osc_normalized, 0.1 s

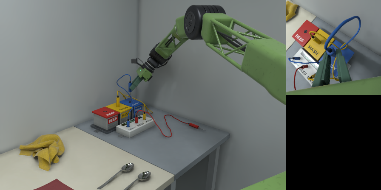R 1183 -68 158, 22 60 -77, 94 -34 0, 15. Base. Camera -143 628 662, 81 -48 -34, -50 -87 3

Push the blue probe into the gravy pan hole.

[0.000, 0.001, -0.034, 0.000, 0.000, 0.000, 1.00, 0.000, 0.000, 0.000]
